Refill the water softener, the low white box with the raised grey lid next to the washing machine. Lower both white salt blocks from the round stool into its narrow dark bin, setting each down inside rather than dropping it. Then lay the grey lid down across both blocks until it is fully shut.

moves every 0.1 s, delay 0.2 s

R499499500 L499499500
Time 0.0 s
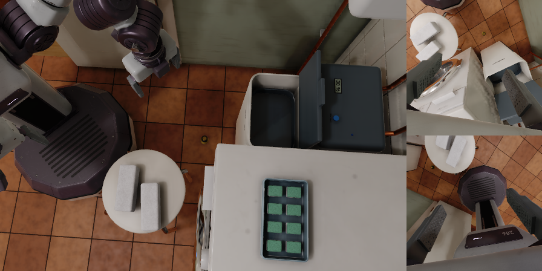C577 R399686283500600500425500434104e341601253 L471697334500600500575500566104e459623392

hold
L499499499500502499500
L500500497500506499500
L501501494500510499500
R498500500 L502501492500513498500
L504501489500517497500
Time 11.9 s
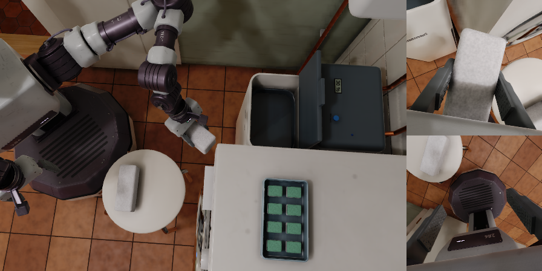C577 R388731273500600500425500434104e329647246 L498772315539586469438500422060e477706395

L554486516498484494500
L557484512498484493500
L558485511498484493500
L556486509497485493500
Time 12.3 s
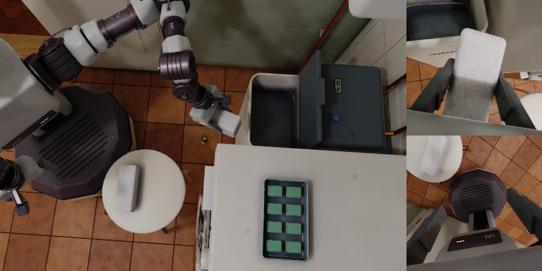C577 R388731273500600500425500434104e329647246 L520770326552582476458501409060e475709400

L554487507497486493500
L549489504498488494500
L546491501499490495500
L539494499500493496500
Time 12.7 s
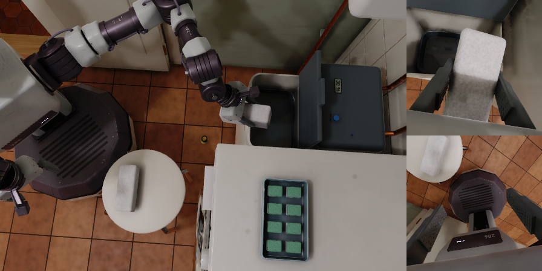C577 R388731273500600500425500434104e329646246 L544767331564576487479500402060e477708395

L531495498500495496500
L521494498499497497500
L512493498
L504493498500500499500
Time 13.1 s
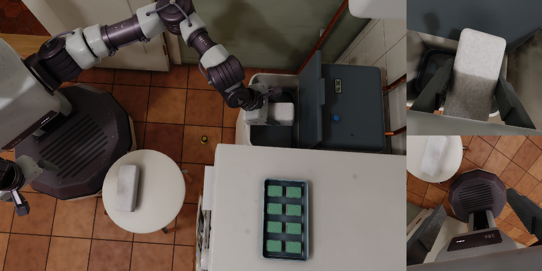C577 R388731273500600500425500434104e329646246 L562767331569572494491501400060e480707386

L500494498500500499500
L498494499
hold
hold
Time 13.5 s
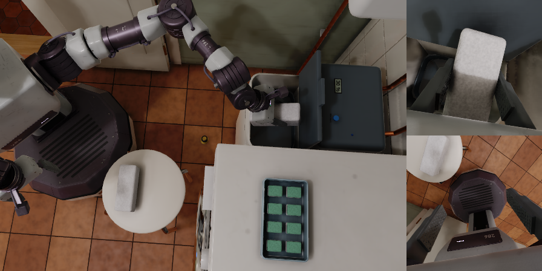C577 R388731273500600500425500434104e329646246 L566767331570571495492500400060e481707384

hold
R497499500
R496498500 L497493500
hold
R498499501
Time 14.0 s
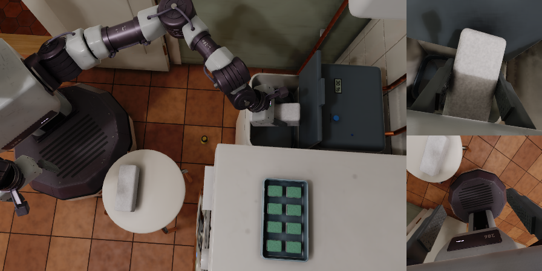C577 R388731273500600500425500434104e329646246 L566767331570571494492500400060e481707384

hold
hold
R498499500 L499501500
L500507499500499500500
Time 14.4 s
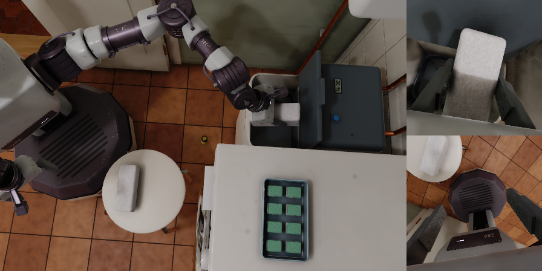C577 R388731273500600500425500434104e328646246 L566766331570571494492500400060e481707384

L500511500500499501500
L500511501500500502500
L500511502501500504500e502500491
L500511501501500507500e503499486
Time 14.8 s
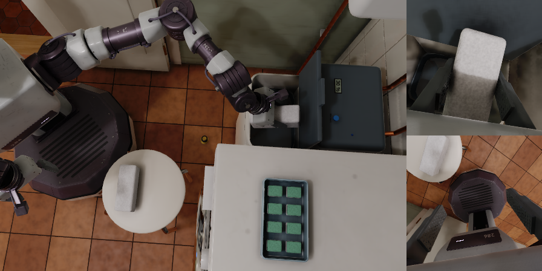C577 R388731273500600500425500434104e328646246 L567772331570572495493500400060e481708383

L500510500501500509500e504500482
L500511501500500509500e505501481
L501512502501500508500e504502480
L501513503501500507500e504504481
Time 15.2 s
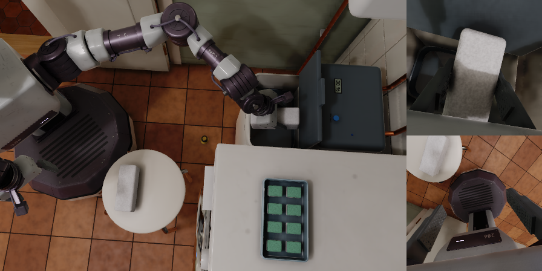C577 R387731273500600500425500434104e328646245 L568779331561579496493500400060e483709379

L500513502500500505500e503505486
L499515502500500503500
L500516502
L500517502
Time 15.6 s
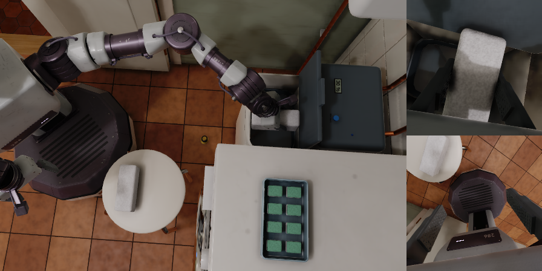C577 R387731273500600500425500434104e328646246 L569787332554584496493500400060e484710372

L500516502
L500514502
L503513502
L505511501
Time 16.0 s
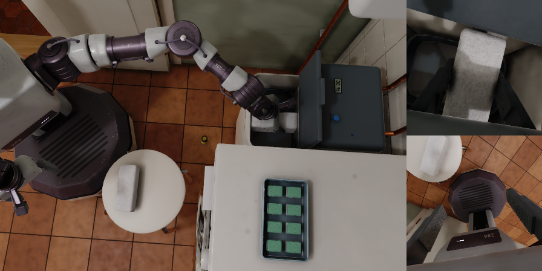C577 R387731273500600500425500434104e328646246 L570796332554584496493500400060e485715370

L505510500
L503507500
L500505501
L498502501
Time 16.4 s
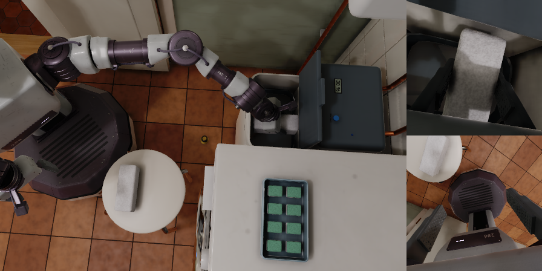C577 R388731273500600500425500434104e328646245 L573804333553584496493500400060e485720367

L494501501
L492500500
L493499501
L494499501
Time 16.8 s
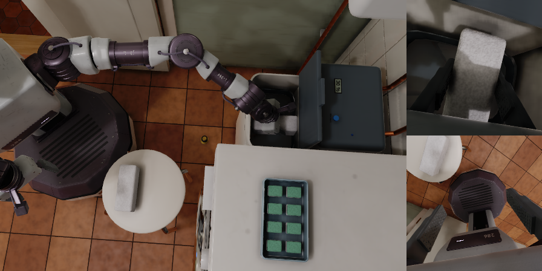C577 R387731273500600500425500434104e328646245 L573807333554584496493500400060e486722366

L496500500500500501500
L498502499500500502500
L499505498500500504500
L500508497501500505500
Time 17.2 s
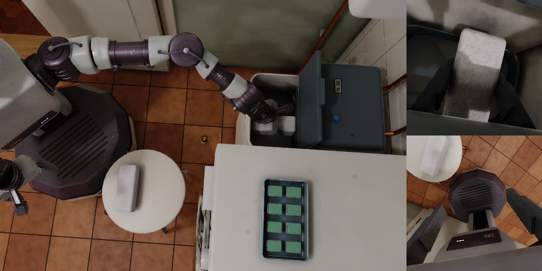C577 R387731273500600500425500434104e328646245 L572809333553585496493500400060e485723367

L500509497501500505500
L500510497501500504500
L499509497501500503500
L498508497500500503500
